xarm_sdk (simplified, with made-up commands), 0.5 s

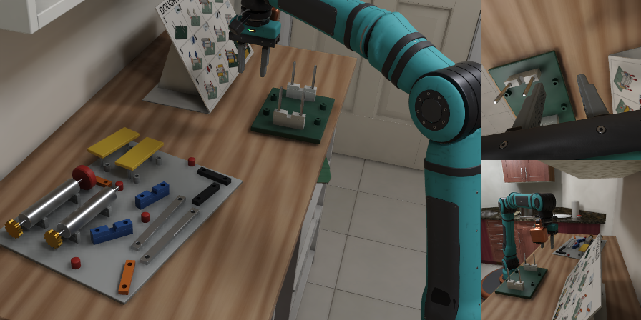R 704 -298 165, -1 -1 -100, 98 18 -1, 44. Camera 91 934 807, 38 -74 -55, -87 -49 6
arm.set_servo_cartesian([704.1, -298.1, 164.7, -179.6, 0.5, 100.7])
arm.set_gripper_position(337)

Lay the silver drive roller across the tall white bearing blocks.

arm.set_servo_cartesian([741.5, -164.5, 158.2, -180.2, -0.1, 98.1])
